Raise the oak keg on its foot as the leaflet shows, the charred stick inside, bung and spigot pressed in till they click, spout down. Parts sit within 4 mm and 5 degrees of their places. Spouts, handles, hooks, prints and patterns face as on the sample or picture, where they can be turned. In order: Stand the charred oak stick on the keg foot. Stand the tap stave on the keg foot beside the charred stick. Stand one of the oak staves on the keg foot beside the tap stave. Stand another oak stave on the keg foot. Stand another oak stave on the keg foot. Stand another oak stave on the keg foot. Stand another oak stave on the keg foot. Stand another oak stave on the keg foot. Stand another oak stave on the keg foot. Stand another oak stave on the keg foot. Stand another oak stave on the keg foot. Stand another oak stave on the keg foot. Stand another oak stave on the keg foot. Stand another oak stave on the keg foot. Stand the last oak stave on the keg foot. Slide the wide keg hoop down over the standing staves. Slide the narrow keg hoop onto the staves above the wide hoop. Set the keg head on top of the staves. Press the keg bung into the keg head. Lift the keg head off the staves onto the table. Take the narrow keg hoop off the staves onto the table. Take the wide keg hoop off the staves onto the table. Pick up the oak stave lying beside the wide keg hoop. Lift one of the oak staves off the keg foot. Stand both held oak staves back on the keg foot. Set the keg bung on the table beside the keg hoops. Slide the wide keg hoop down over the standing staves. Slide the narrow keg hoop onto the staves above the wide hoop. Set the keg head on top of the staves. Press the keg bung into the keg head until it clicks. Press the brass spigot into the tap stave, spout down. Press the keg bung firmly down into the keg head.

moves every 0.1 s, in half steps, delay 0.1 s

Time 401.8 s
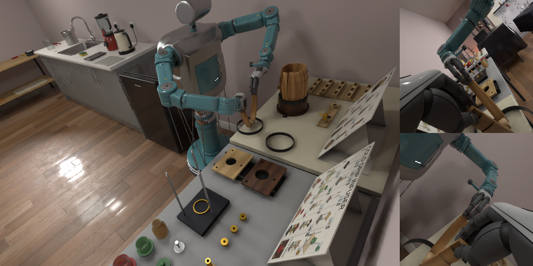C537 R521658495519591536546459579003t515537624i524554625m506555625e441614486 L542658530479591465543541580003t516463624i524446625m506445625e587591623

R504504509493500504500 L496502491507500496500
R504504507 L496502493
R504502504496500502500 L498502496502500499500
L499502498502500499500
hold
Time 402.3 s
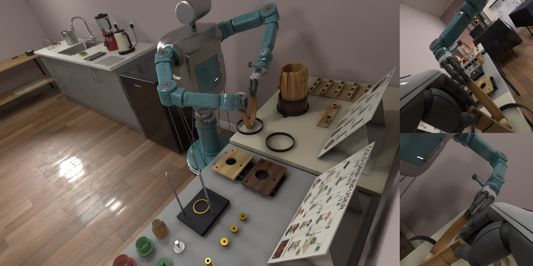C537 R522659497517594531547465581003t515537624i524554625m506555625e441613486 L541659528481593469544536582003t516463624i524446625m506445625e585587619

hold
hold
hold
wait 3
R497500499
L501500502
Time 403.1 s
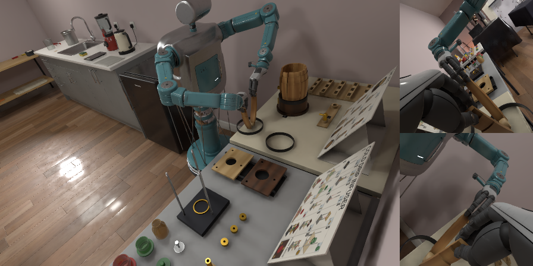C537 R522659497517594531547465581003t515537624i524554625m506555625e441613486 L541659528482593469545536582003t516463624i524446625m506445625e585587619

R499500498
R499500498 L502500504
R499500498
R498500496 L501500502
L499500503
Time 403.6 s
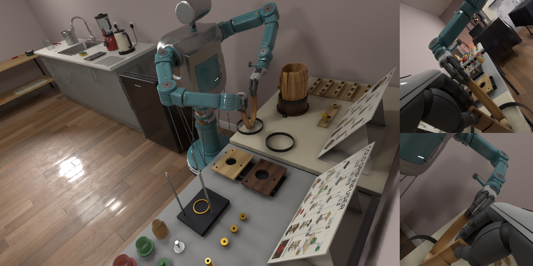C537 R522659496517594531547465581003t515537624i524554625m506555625e441613486 L541659529482593469545536582003t516463624i524446625m506445625e585587620

R499500498 L500500504
R499500498
hold
R499500498 L503500501
hold
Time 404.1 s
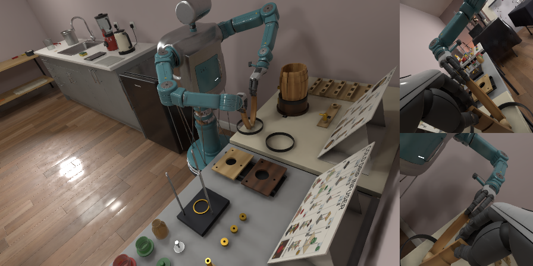C537 R522659496517594531547465581003t515537624i524554625m506555625e441613486 L541659529482593469545536582003t516463624i524446625m506445625e585587621

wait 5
R500498500
L500498500
R499498498
L501498502
hold
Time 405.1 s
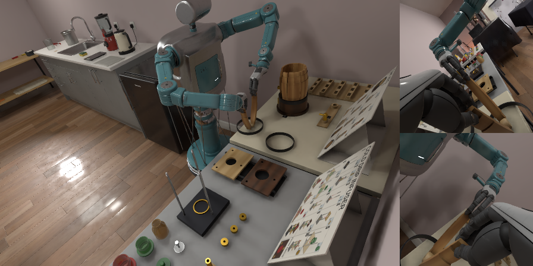C537 R522659496517594531547465581003t515537624i524554625m506555625e441613486 L542659529482593469545536582003t516463624i524446625m506445625e585587621

R499498498498500501500 L501498502502500499500
hold
hold
R499500498 L501500502
R499498498
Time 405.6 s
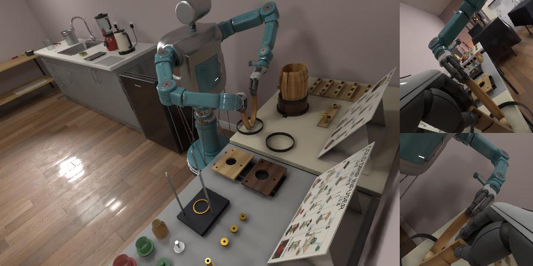C537 R521659495516594530547465581003t515537624i524554625m506555625e441613486 L542659530482594470545535582003t516463624i524446625m506445625e585586621

L501498502
L501498502
R499500498499500503500 L501500502502500499500
L501500502
hold
